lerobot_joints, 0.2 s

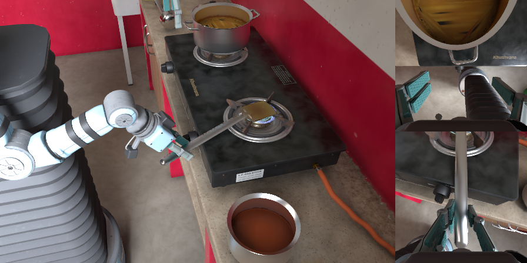R joints 12 8 102 17 -79 -13, 488 -212 87, 57 16 -81, 27 -96 0, 25. L joints 68 0 47 0 -114 0, 553 211 240, 1 0 -100, 0 -100 0, 120. Torso joints 390. Camera 380 -860 739, 16 73 -67, 97 -23 -1
{"right_j1.pos": 12.1, "right_j2.pos": 7.9, "right_j3.pos": 102.3, "right_j4.pos": 16.7, "right_j5.pos": -79.0, "right_j6.pos": -12.8, "right_grip.pos": 21, "left_j1.pos": 68.3, "left_j2.pos": -0.1, "left_j3.pos": 46.6, "left_j4.pos": 0.1, "left_j5.pos": -114.4, "left_j6.pos": 0.1, "left_grip.pos": 100, "t1.pos": 389.8}

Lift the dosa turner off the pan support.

{"right_j1.pos": 14.1, "right_j2.pos": 8.7, "right_j3.pos": 108.7, "right_j4.pos": 16.7, "right_j5.pos": -86.7, "right_j6.pos": -9.6, "right_grip.pos": 0, "left_j1.pos": 67.6, "left_j2.pos": -1.5, "left_j3.pos": 54.3, "left_j4.pos": 1.4, "left_j5.pos": -114.3, "left_j6.pos": 1.7, "left_grip.pos": 68, "t1.pos": 389.9}
